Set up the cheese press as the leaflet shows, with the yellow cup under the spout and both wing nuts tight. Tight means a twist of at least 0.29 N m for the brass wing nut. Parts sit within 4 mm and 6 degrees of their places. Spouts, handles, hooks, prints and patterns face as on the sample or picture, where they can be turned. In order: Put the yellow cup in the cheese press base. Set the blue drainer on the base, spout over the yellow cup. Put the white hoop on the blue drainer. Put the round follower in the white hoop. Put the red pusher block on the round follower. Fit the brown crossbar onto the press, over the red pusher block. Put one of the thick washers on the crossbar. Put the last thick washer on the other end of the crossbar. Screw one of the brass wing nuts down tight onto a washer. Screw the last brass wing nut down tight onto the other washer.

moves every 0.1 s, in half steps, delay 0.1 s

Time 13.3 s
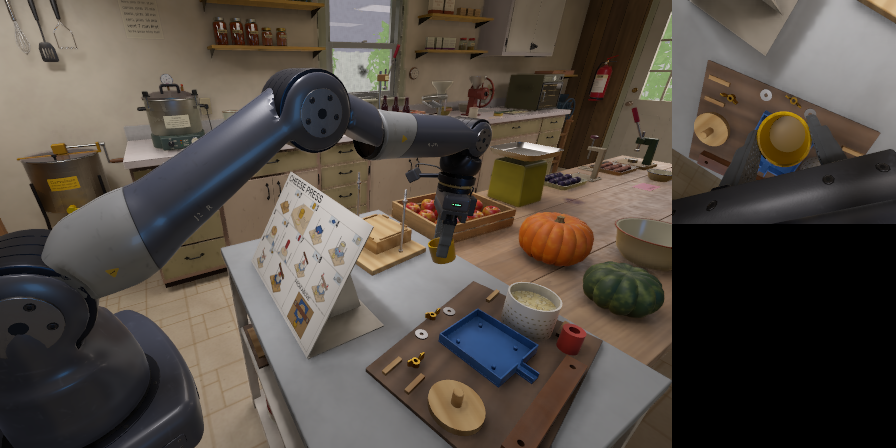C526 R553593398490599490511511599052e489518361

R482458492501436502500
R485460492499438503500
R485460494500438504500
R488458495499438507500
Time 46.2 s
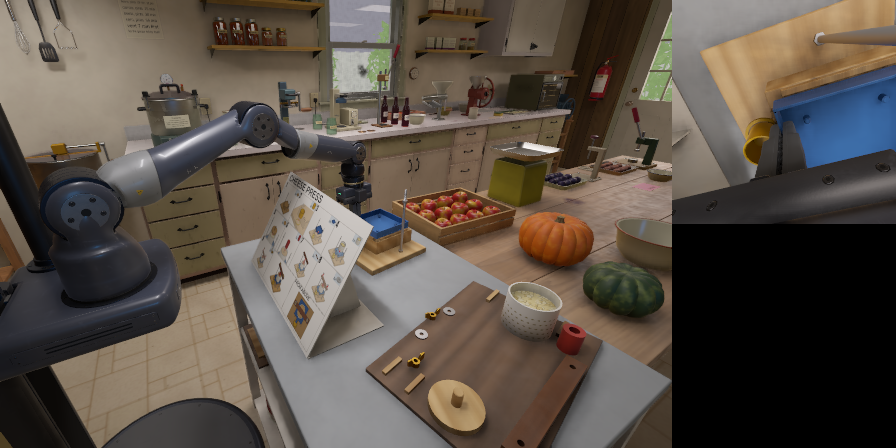C526 R516623490507599492582499557002e452534442

R499506498
hold
hold
R499498498
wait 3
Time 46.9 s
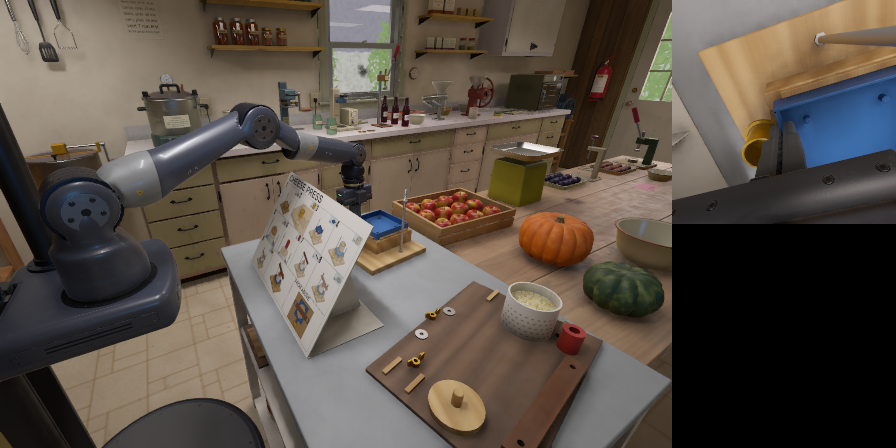C526 R516624490507599492582499557002e452535442

R499498498500500500516
hold
hold
hold
R499496498
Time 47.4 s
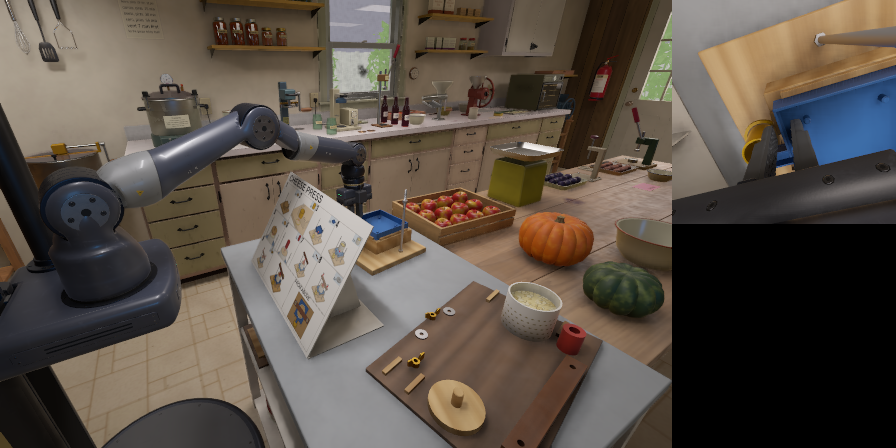C526 R516624490506599492582499557018e452535443

R500480496
R501462490503504501500
R505454468512518500500
R510458442521534500540
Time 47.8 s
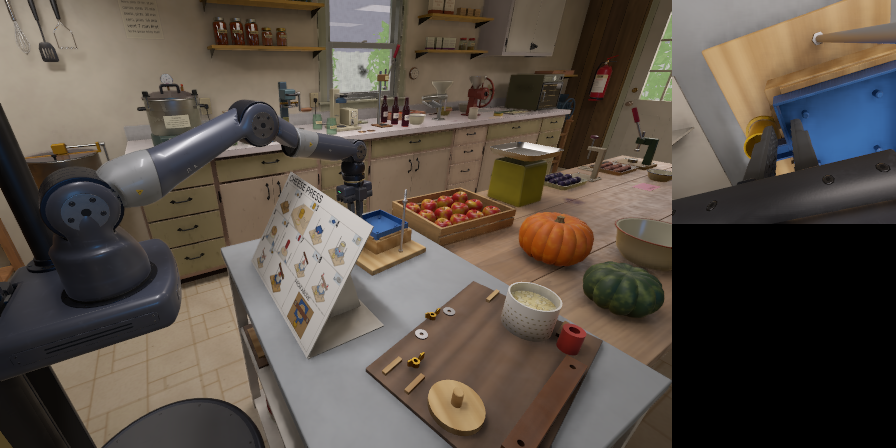C526 R516620490506600493583499556018e452532442

R516470425527546499540
R521484418530550497540
R522490415531552494540
R526490413531554490540
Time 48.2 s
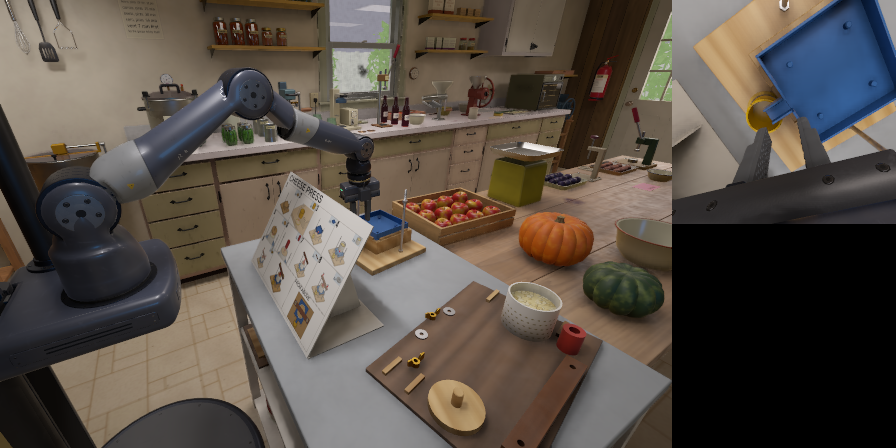C526 R519614476507599509596490527037e452515429

R534490420528552489540
R545490428529550491540
R560490438529550491540
R574488448527550492537
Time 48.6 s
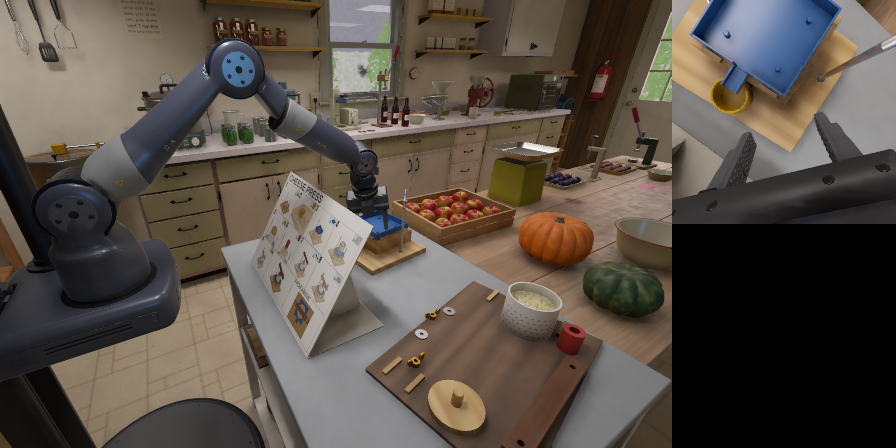C526 R527612458521594526597482485073e453505415

R590490465528546494500
R605490479529540495500
R608490494529534498500
R607490503527530499500
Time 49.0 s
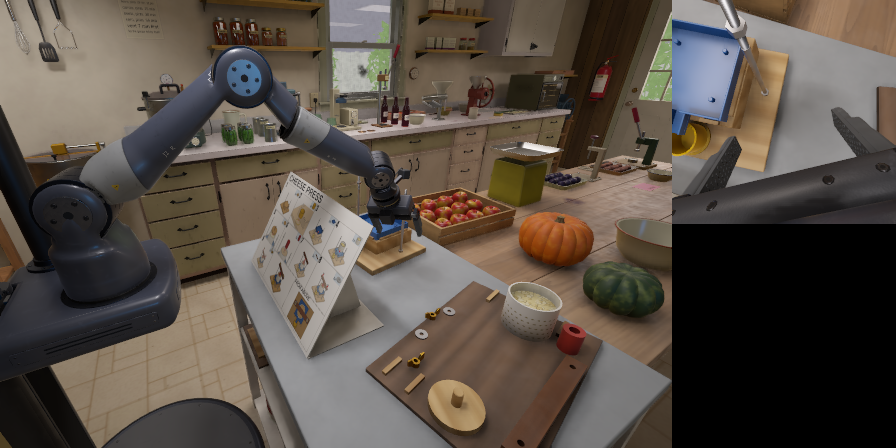C526 R547610450536586536585486449109e459510408

R601490509524526498500
R590490510523522497500
R568492508516516496500
R544494506510512497500
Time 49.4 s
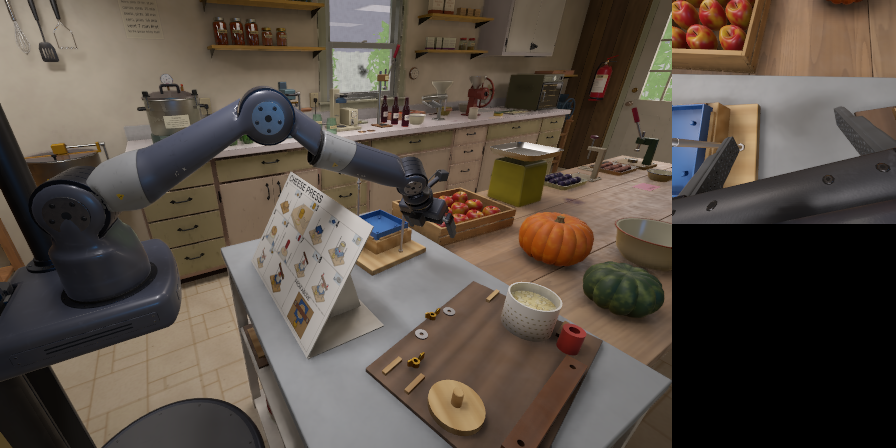C526 R569608452544578543572497431110e468526406

R521496505505506497500
hold
hold
R497498499
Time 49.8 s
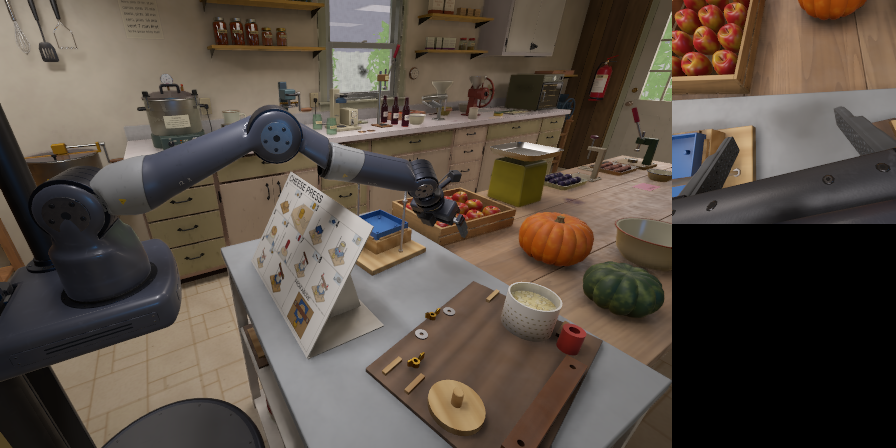C526 R575608453548576544568499427110e470533406

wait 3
R496498502
hold
hold
R499498498
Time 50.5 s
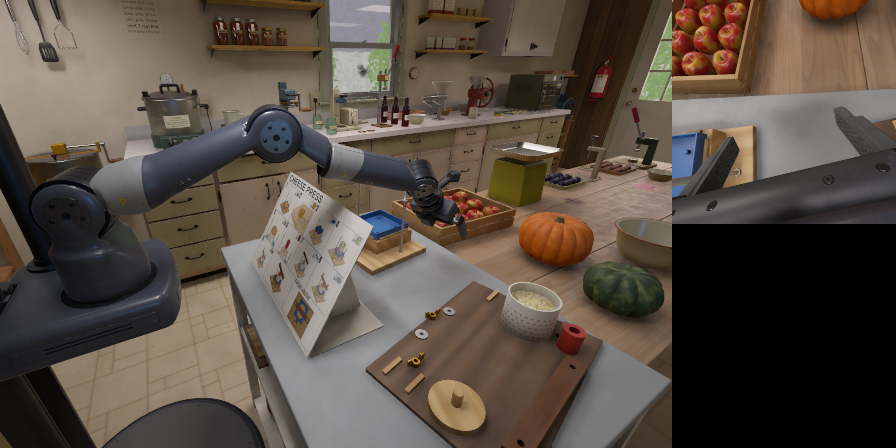C526 R575608453548576544569499427110e470533407

hold
B500497500
B500489500
B500476500
B500463500
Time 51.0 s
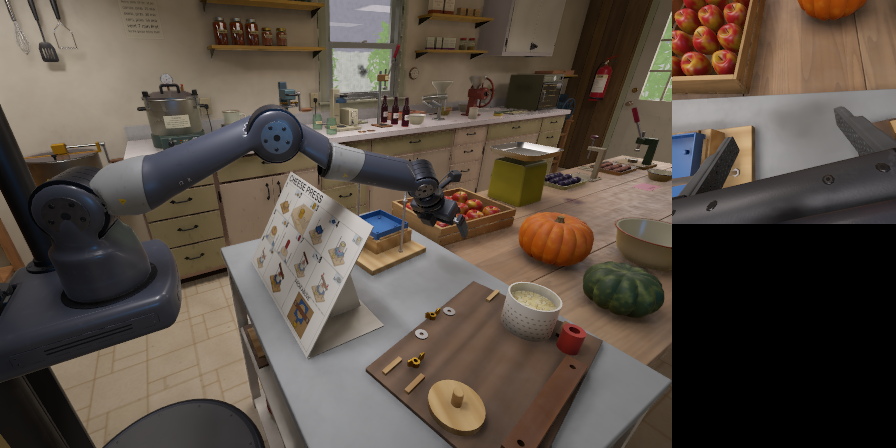C526 R576608452548576544569499427110e471533405

B500453499
B500446499
B500440500
B500437500
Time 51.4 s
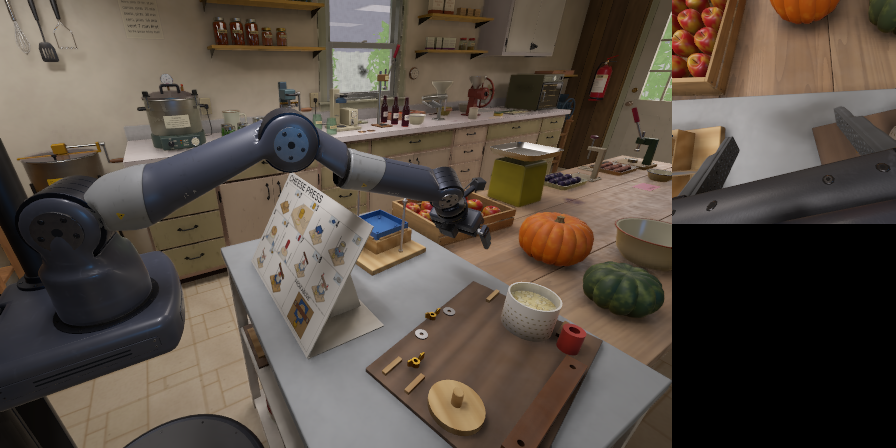C526 R585608434548576544568499427110e480533388

B500436499
B500438499
B500443500
B500449500
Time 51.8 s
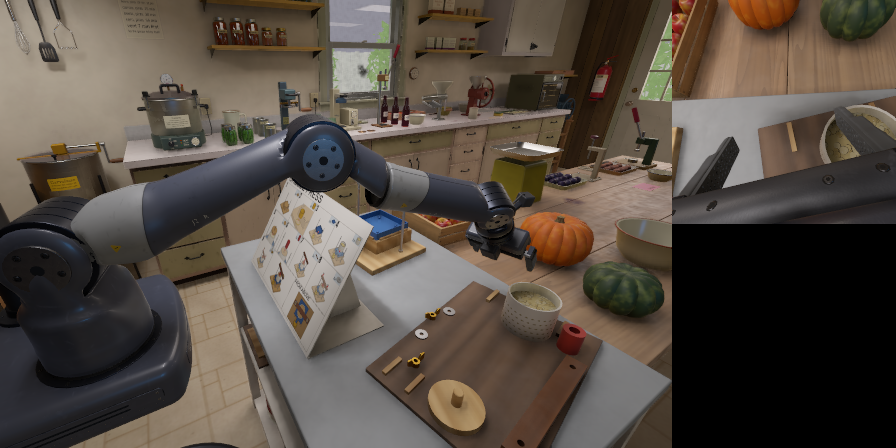C526 R599608409548576544568499427110e494533364

B500458499
B500468499
B500481500
hold
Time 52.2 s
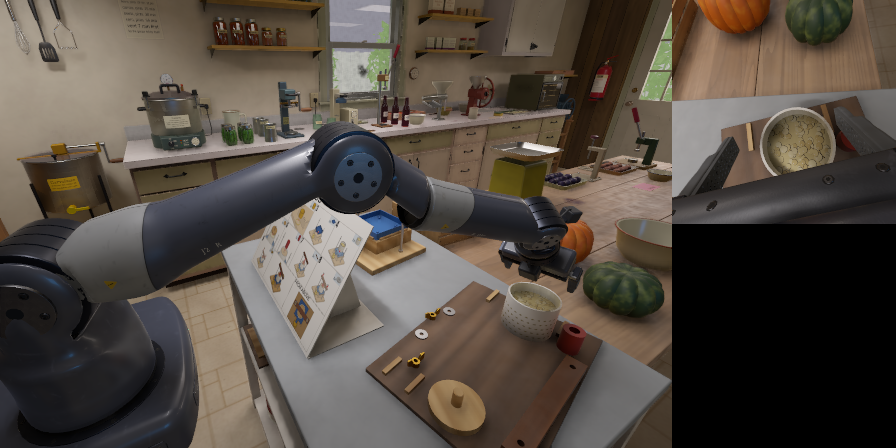C526 R608608392548576544568500427110e503533347

hold
hold
hold
hold
